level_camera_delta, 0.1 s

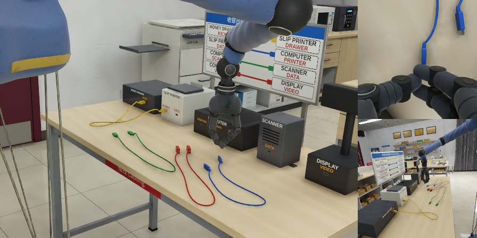R 174 561 1493, 0 100 1, -99 0 -12, 0, tips 0 -5 173, 15 3 176, -15 3 176. Base. Camera 1426, 1 31 95, 100 -4 0

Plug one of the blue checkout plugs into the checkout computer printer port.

R500500500500500500500t500498501i500501501m500502501 B500500500
